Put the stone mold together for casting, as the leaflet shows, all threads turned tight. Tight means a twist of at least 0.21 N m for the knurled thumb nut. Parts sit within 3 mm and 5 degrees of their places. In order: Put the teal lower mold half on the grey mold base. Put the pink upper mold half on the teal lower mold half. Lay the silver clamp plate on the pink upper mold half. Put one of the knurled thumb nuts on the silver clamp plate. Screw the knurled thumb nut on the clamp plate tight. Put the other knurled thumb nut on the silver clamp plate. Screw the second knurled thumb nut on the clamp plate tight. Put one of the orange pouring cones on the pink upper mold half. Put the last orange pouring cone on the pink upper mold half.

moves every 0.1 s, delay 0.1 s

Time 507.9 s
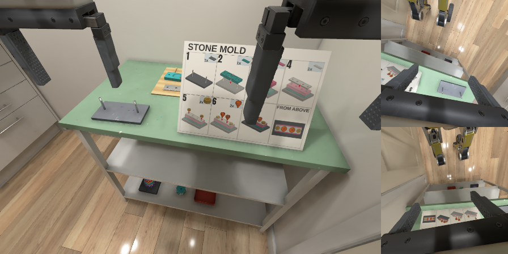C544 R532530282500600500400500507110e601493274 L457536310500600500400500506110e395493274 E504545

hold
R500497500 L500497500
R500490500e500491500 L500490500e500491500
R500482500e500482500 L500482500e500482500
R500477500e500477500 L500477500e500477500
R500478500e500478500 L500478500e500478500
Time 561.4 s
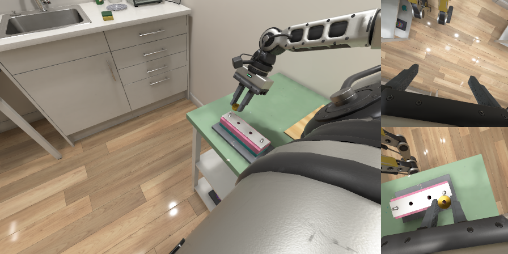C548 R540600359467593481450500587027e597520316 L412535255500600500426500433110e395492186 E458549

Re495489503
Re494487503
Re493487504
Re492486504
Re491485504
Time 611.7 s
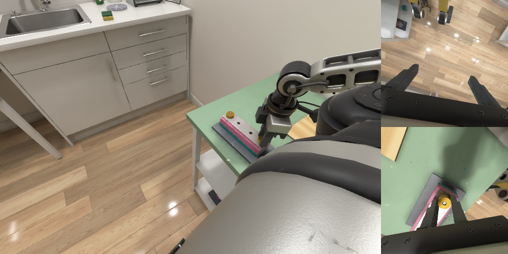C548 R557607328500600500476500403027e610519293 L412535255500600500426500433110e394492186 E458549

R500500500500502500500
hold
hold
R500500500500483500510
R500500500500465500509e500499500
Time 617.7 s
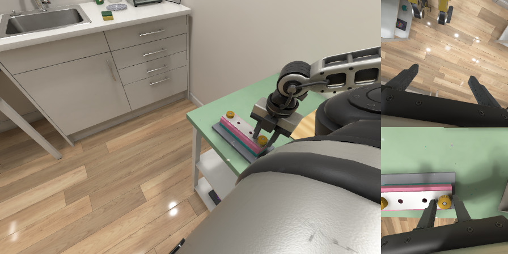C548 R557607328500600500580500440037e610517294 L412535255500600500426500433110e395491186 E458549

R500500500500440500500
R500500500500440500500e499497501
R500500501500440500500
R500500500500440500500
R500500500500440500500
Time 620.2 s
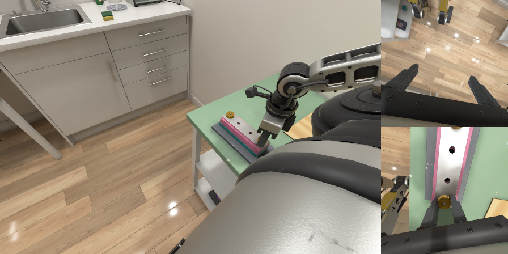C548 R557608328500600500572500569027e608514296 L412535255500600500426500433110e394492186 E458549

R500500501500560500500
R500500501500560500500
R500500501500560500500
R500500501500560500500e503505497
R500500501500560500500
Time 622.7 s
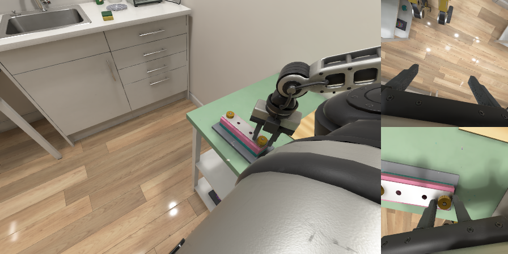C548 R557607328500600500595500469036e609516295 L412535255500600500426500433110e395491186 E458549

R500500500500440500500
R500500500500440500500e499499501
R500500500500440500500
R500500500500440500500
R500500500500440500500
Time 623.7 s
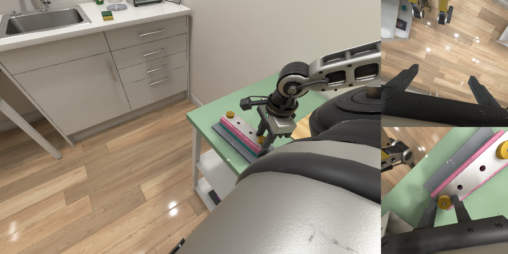C548 R557607328500600500479500598036e608512297 L412535255500600500426500433110e395491186 E458549

R500500500500441500500
R500500500500448500500
R500500500500461500464
R500500500500492500500e501502499
R500500500500524500500
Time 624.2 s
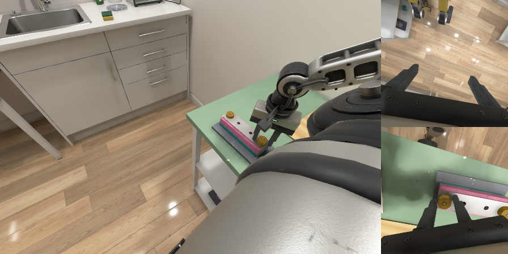C548 R557608328500600500412500547036e607511298 L412535255500600500426500433110e395492186 E458549

R500500500500546500500
R500500500500555500500
R500500500500559500500e503504497
R500500500500560500500
R500500500500560500500
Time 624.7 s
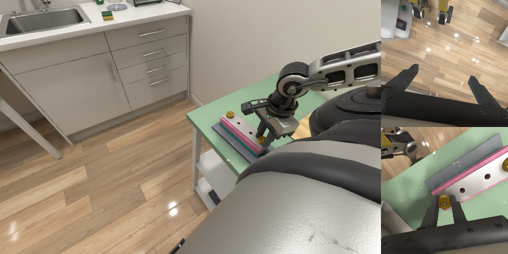C548 R557608328500600500482500598027e608512297 L412535255500600500426500433110e395492186 E458549

R500500500500560500500e502504497
R500500500500560500500
R500500500500560500500
R500500500500560500500e502504498
R500500500500560500500
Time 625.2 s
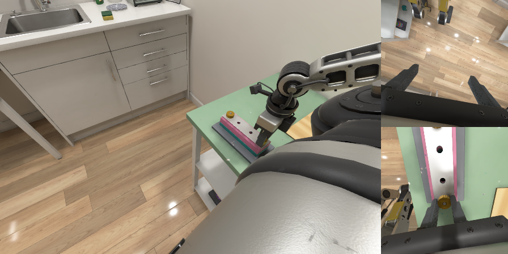C548 R557607328500600500585500552027e609514295 L412535255500600500426500433110e395491186 E458549

R500500500500560500500
R500500500500560500500e501506498
R500500500500560500500
R500500500500560500500
R500500500500560500500
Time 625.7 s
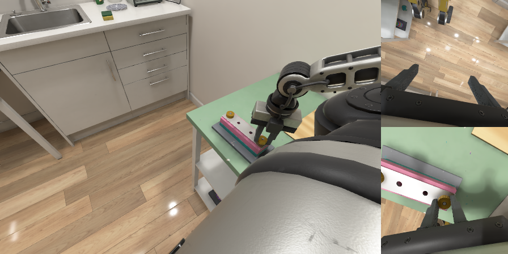C548 R557607328500600500585500448027e609516294 L412535255500600500426500433110e395491186 E458549

R500500500500560500500e502507497
R500500500500560500500
R500500500500559500500
R500500500500552500500
R500500500500542500500
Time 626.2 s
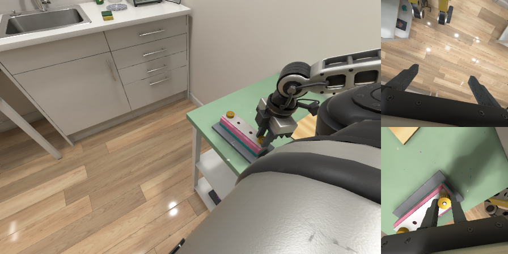C548 R557608328500600500505500400027e610518294 L412535255500600500426500433110e395491186 E458549

R500500500500525500500
hold
hold
R500500500500500500500
R500500500500497500510
R500500500500484500500e500502500
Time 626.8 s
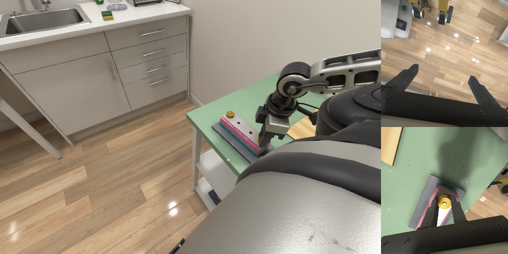C548 R557608328500600500475500403027e610518294 L412535255500600500426500433110e395491186 E458549

R500500500500468500500
R501500500500453500500
R500500500500444500500e499498501
R500500500500441500500
R500500500500440500500
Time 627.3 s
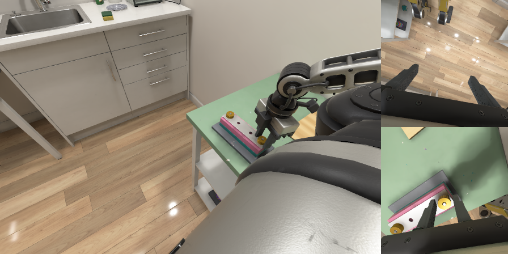C548 R557608328500600500537500407037e610518294 L412535255500600500426500433110e395492186 E458549

R500500500500440500500
R500500500500440500500e499497502
R500500500500440500500
R500500500500440500500
R500500500500440500500e499497501
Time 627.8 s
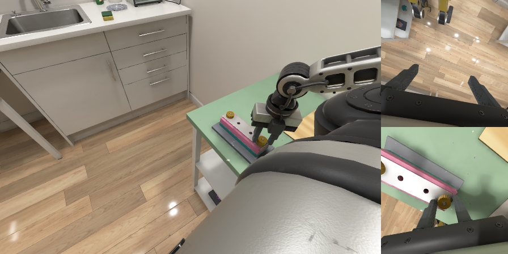C548 R557608328500600500600500491037e609516295 L412535255500600500426500433110e394492186 E458549

R500500501500440500500
R500500500500440500500
R500500500500440500500
R500500500500440501500e499497500
R500500500500440501500
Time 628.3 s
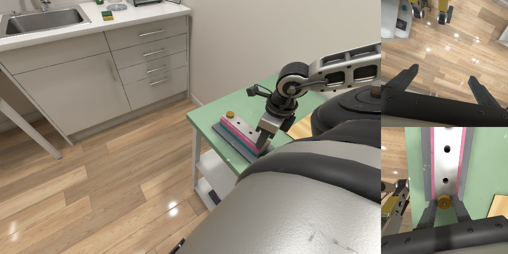C548 R557608328500600500544500590037e608513296 L412535255500600500426500433110e395492186 E458549

R500500500500440500500
R500500500500440500500e499497502
R500500500500440500500
R500500500500442500500
R500500500500448500500
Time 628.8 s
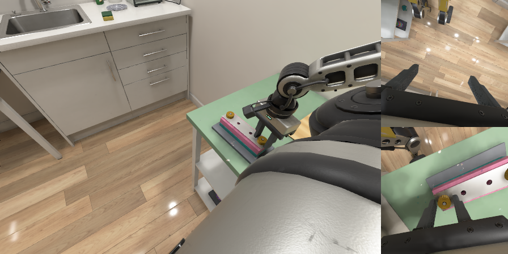C548 R557608329500600500440500580037e607511297 L412535255500600500426500433110e394492186 E458549

R500500500500461500464e499500500
R500500500500492500500
R500500500500524500500
R500500500500545500500
R500500500500556500500e502504498
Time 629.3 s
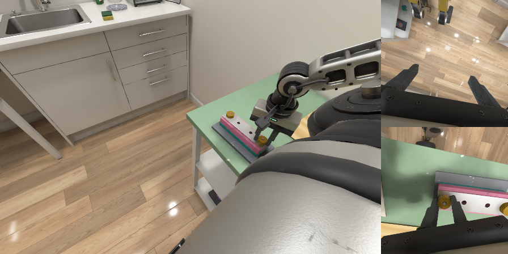C548 R557608329500600500426500568027e607511297 L412535255500600500426500433110e395491186 E458549

R500500500500560500500
R500500500500560500500
R500500500500560500500e502505498
R500500500500560500500
R500500500500560500500
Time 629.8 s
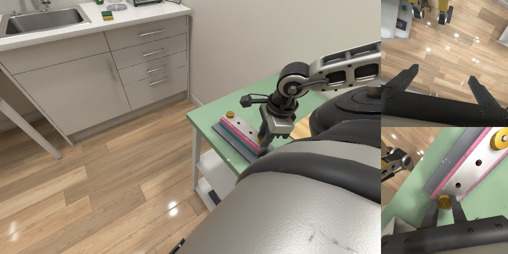C548 R557608328500600500515500599027e608513296 L412535255500600500426500433110e395491186 E458549

R500500500500560500500
R500500501500560500500e502506498
R500500501500559500500
R500500501500553500500
R500500501500543500500
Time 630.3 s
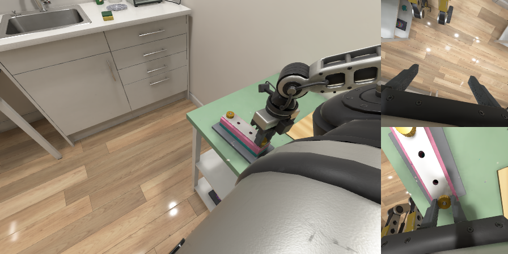C548 R557608328500600500597500523027e609515296 L412535255500600500426500433110e394492186 E458549

R500500501500525500500
hold
hold
hold
R500500501500510500500
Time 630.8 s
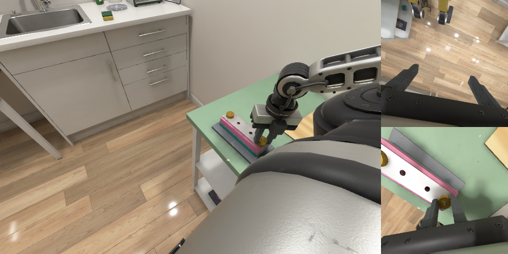C548 R557608328500600500600500492027e609515295 L412535255500600500426500433110e395492186 E458549

R500500501500521500500e502504498
R500500501500529500500
R500500501500534500500
R500500501500537500500
R500500501500538500500
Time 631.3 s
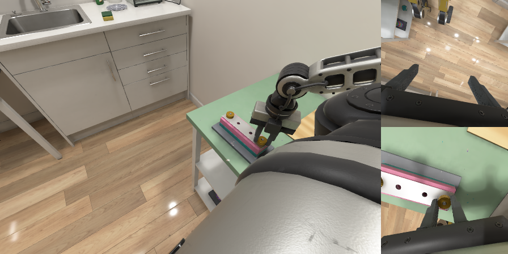C548 R557608328500600500586500448027e609517295 L412535255500600500426500433110e395492186 E458549

R501500501500538500500e502504497
R501500501500538500500
R501500501500538500500
R501500501500538500500
R501500501500538500500
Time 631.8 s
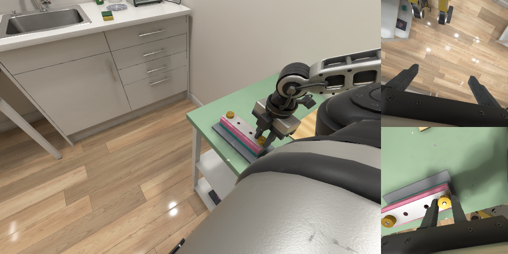C548 R557608328500600500540500408027e610518294 L412535255500600500426500433110e395492186 E458549

R500500500500536500500e501504498
R499500500500526500500
R499500500500516500500
R500500500500498500500
hold
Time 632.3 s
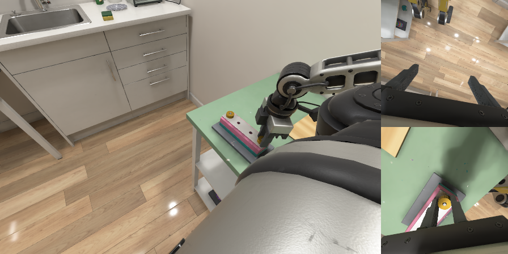C548 R557608328500600500489500401027e610519294 L412535255500600500426500433110e395491186 E458549

hold
hold
hold
R500500500500489500510
R500500500500478500500
R500500500500466500500
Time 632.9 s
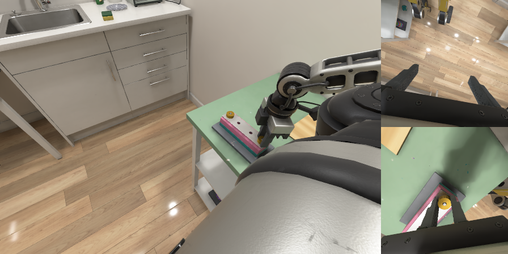C548 R557608328500600500504500400037e610518294 L412535255500600500426500433110e395491186 E458549

R500500500500459500500e499499501
R500500500500463500500
R499500500500474500464 L500500500
R500500500500497500500
R500500500500519500500
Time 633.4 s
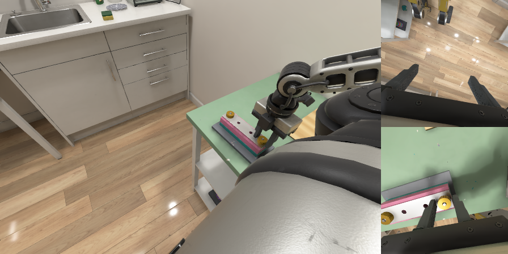C548 R557608328500600500557500418027e610517294 L412535255500600500426500433110e395491186 E458549

R500500500500533500500
R500500500500539500500e502505498
R500500500500538500500
R500500500500532500500
R500500500500519500500
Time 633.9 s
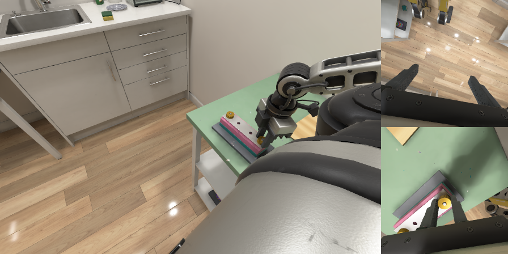C548 R557608328500600500507500400028e610519294 L412535255500600500426500433110e394492186 E458549

hold
R500500500500502500500
hold
hold
R500500500500500500513
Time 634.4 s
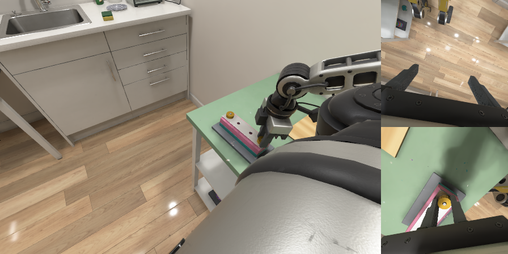C548 R557608328500600500490500401027e610519294 L412535255500600500426500433110e394492186 E458549

hold
hold
hold
R501498500
R501490500
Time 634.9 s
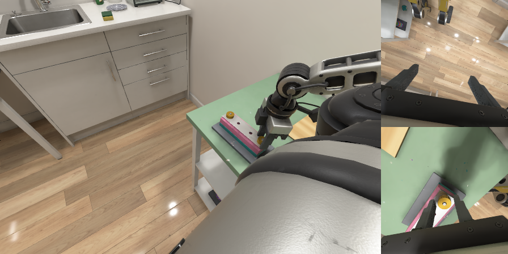C548 R557608328500600500490500401040e610519294 L412535255500600500426500433110e394492186 E458549

R505482501
R521483505500500499500
R539488510500499498500e506492472
R552494513501498496500e504493473
R559498514501496494513e503493477
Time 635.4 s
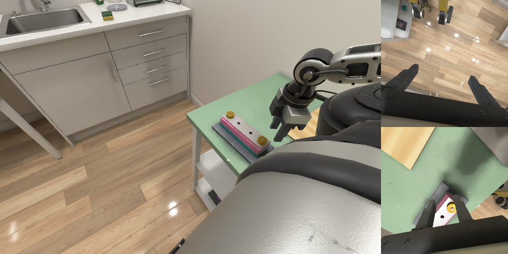C548 R569601331502600500491500400040e612516285 L412535255500600500426500433110e395491186 E458549

R562500513500496494500e501493483
R562500512500496494500e500494488
R562500508501496493500e500495488
R563500502501496493500e500494486
R563500495501496493500e500496483
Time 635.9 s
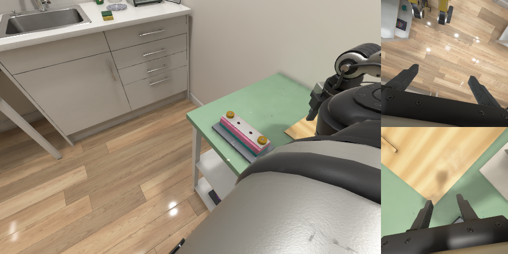C548 R605601337514599502499502400053e613512274 L412535255500600500426500433110e395491186 E458549

R563500489500496493500e500497483
R561501484500496493500e500498482
R560501480501496493500e500499481
R558501477501496493500e499499480
R556501473500496493500e498496485
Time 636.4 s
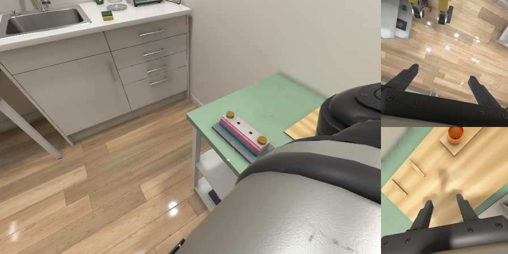C548 R634601329524597504506503400053e613511267 L412535255500600500426500433110e395492186 E458549

R554501470499497494500e495485496
R554501469500497494500e494479506
R554501469500496493500e495482511
R553500469500496493500e498493506
R549500471500498495500e502508494
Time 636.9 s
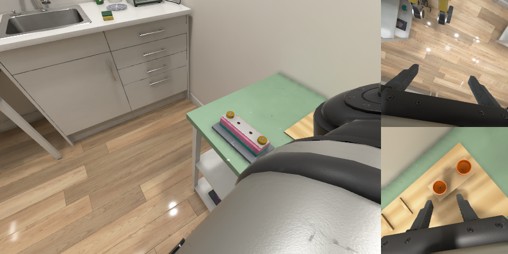C548 R663602313535594505513501401053e611505265 L412535255500600500426500433110e395492186 E458549

R542500475500499497500e505519486
R530500481
R519501488
R509500495
hold
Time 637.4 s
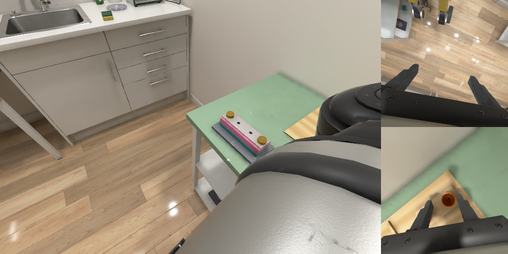C548 R680602303538592506514500401053e613511261 L412535255500600500426500433110e395492186 E458549

hold
hold
R499507498
R498515496
R499519497
R499519499500500499500
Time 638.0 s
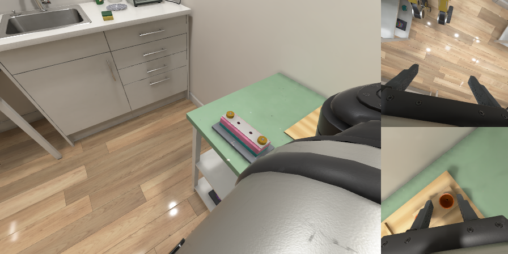C548 R680606302538592506514500401053e613514261 L412535255500600500426500433110e395492186 E458549

R500516500
R500512500
R500506500
hold
hold
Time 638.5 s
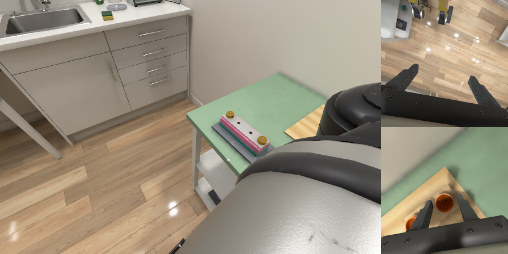C548 R680612302539592506514500401053e614517263 L412535255500600500426500433110e394492186 E458549

hold
R500500500500500500460
R500500500500500500460
R500500500500500500460
R500500500
R500494500
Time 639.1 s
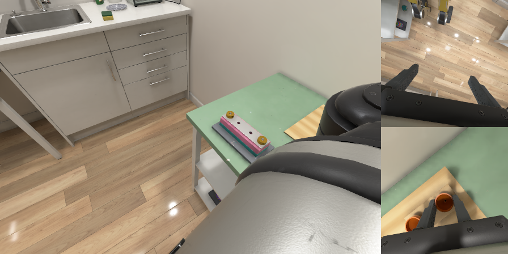C548 R680612302539592506514500401037e614517263 L412535255500600500426500433110e395491186 E458549

R500484500
R497470502
R491456506e490463501
R477457516499497501500e485452514
R460472528499491502500e482453526
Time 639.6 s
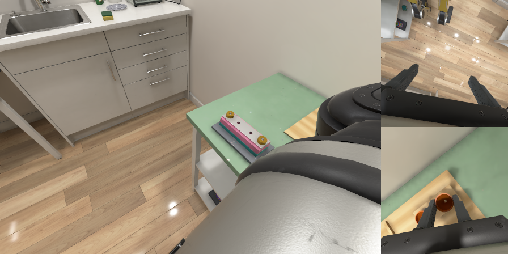C548 R678600303539592506514500401037e611507262 L412535255500600500426500433110e394491186 E458549

R449489535498486503500
R445498538498482504500
R444501539498480504500
R443501538498479504500
R442501537499479503500e492490513
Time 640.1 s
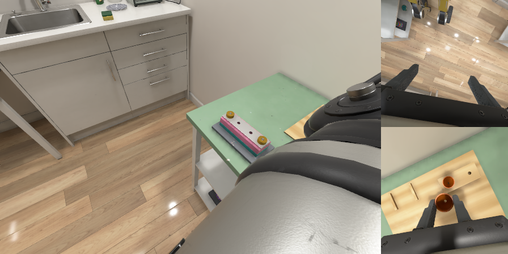C548 R653593320533594512539498408037e603490274 L412535255500600500426500433110e395491186 E458549

R441501535500479503500e493492512
R440501532500480503500e491491515
R438500528500480502500e489491517
R437500524501479501500e488491517
R435500520501479501500e491494514
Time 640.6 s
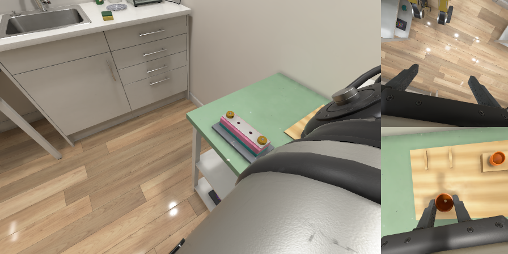C548 R618593339522595522573499432037e597483284 L412535255500600500426500433110e395491186 E458549

R434501516501479501500e495497511
R434501512502479501500e498501509
R433500507503479500500
R433500504503480500500
R433500503503480499500
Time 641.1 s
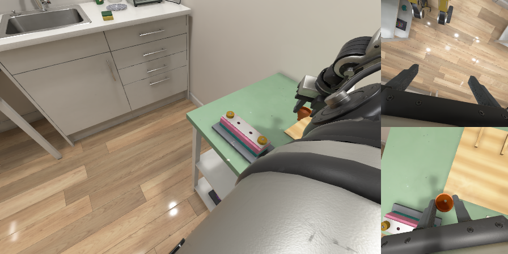C548 R582593346511594531594501465037e596484290 L412535255500600500426500433110e395491186 E458549

R433501503503480499500
R436503503504483499500
R441507502503488499500
R453509501502493500500
R469508501
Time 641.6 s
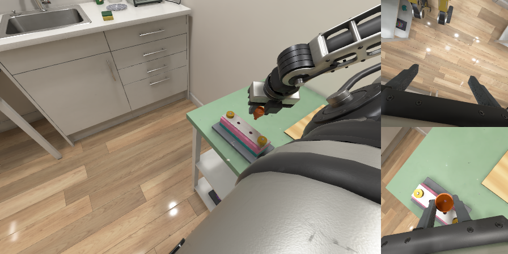C548 R552594347503592538600500492037e599496302 L412535255500600500426500433110e395491186 E458549

R483505500
R493502500
hold
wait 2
R500501500
R500503501
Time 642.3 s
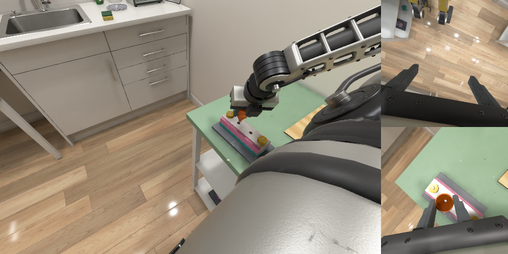C548 R543597347502592539600500494037e599505309 L412535255500600500426500433110e395492186 E458549

R500504502
R500505502
R501505502
R501504502
R500504502
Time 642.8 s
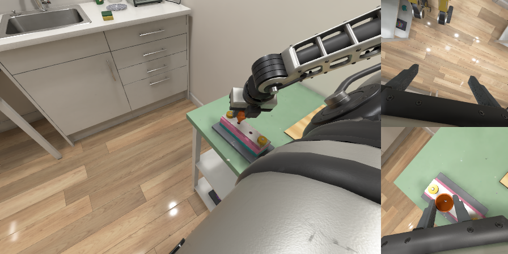C548 R543599348502592539600500494037e598507310 L412535255500600500426500433110e395492186 E458549

R500505501
R500506500
R500505500
R500505500
R500506500
